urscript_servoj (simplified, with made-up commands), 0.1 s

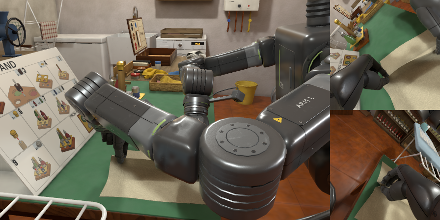R joints 82 2 -84 103 69 -62 9, 326 193 15, -1 0 -100, -1 100 0, 0, tips 16 46 122, 22 59 125, 4 56 125, -13 54 122, -28 56 109. L joints 82 49 -71 87 109 -75 -57, 518 195 38, 0 0 -100, -1 100 0, 0, tips 13 -42 124, 16 -53 126, 6 -45 63, -10 -43 56, -22 -42 51. Torso joints 192. Base. Camera 323 745 385, 14 -92 -36, -99 -15 0
right: servoj([1.4230, 0.0291, -1.4675, 1.7898, 1.2011, -1.0818, 0.1649])
right: rq_move(255)
right: set_thumb([0.016, 0.046, 0.122])
right: set_index([0.022, 0.059, 0.125])
right: set_middle([0.004, 0.056, 0.125])
right: set_ring([-0.013, 0.054, 0.122])
right: set_little([-0.028, 0.056, 0.109])
left: servoj([1.4382, 0.8519, -1.2402, 1.5146, 1.9105, -1.3004, -0.9879])
left: rq_move(255)
left: set_thumb([0.013, -0.042, 0.124])
left: set_index([0.016, -0.053, 0.126])
left: set_middle([0.006, -0.045, 0.063])
left: set_ring([-0.010, -0.043, 0.056])
left: set_little([-0.022, -0.042, 0.051])
set_torso([0.192])
set_base([0.000, 0.000, 0.0000])

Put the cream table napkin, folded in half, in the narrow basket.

right: servoj([1.4365, 0.0246, -1.4564, 1.7952, 1.2089, -1.0946, 0.1722])
right: set_thumb([0.018, 0.064, 0.113])
right: set_index([0.020, 0.045, 0.120])
right: set_middle([0.004, 0.051, 0.122])
left: servoj([1.4433, 0.8515, -1.2377, 1.5159, 1.9116, -1.3053, -0.9834])
left: rq_move(254)
left: set_thumb([0.019, -0.071, 0.110])
left: set_index([0.023, -0.023, 0.110])
left: set_little([-0.021, -0.041, 0.051])
set_base([0.000, 0.000, -0.0001])
